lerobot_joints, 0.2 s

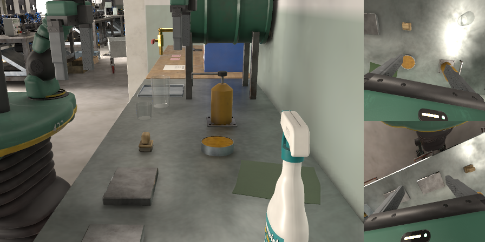R joints -9 -8 2 106 0 83 11, 357 -132 295, 0 0 -100, 0 100 0, 110. L joints 6 22 -1 65 0 93 -7, 513 257 311, 0 0 -100, 0 100 0, 110. Torso joints 629. Base. Camera 759 -863 431, -21 93 -31, 98 21 -1
{"right_j1.pos": -9.0, "right_j2.pos": -8.3, "right_j3.pos": 2.0, "right_j4.pos": 105.7, "right_j5.pos": 0.4, "right_j6.pos": 82.6, "right_j7.pos": 10.9, "right_grip.pos": 100, "left_j1.pos": 6.4, "left_j2.pos": 21.7, "left_j3.pos": -0.7, "left_j4.pos": 65.5, "left_j5.pos": 0.1, "left_j6.pos": 92.8, "left_j7.pos": -7.0, "left_grip.pos": 100, "t1.pos": 628.8, "forward.pos": 0.0, "left.pos": 0.0, "turn_left.pos": 0.0}

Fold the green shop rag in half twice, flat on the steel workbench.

{"right_j1.pos": -9.3, "right_j2.pos": -8.3, "right_j3.pos": 2.5, "right_j4.pos": 105.5, "right_j5.pos": 0.3, "right_j6.pos": 82.8, "right_j7.pos": 11.7, "right_grip.pos": 100, "left_j1.pos": 6.9, "left_j2.pos": 21.8, "left_j3.pos": -0.8, "left_j4.pos": 65.5, "left_j5.pos": 0.3, "left_j6.pos": 92.8, "left_j7.pos": -7.6, "left_grip.pos": 100, "t1.pos": 628.8, "forward.pos": 41.0, "left.pos": -33.4, "turn_left.pos": 1.9}
